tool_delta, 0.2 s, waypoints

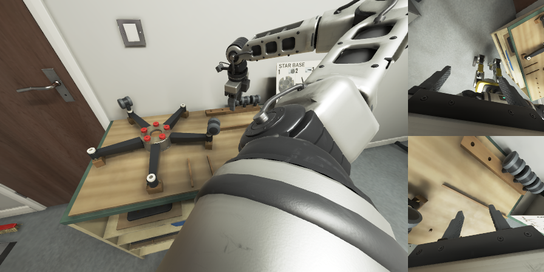R 138 288 536, 15 97 21, 54 -26 80, 57. L -338 -34 -159, 0 100 0, 50 0 87, 110. Base. Head -60 42. Camera 450, 0 67 74, 100 0 0

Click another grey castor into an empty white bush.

R491551528496513522500 L500500500 E500500
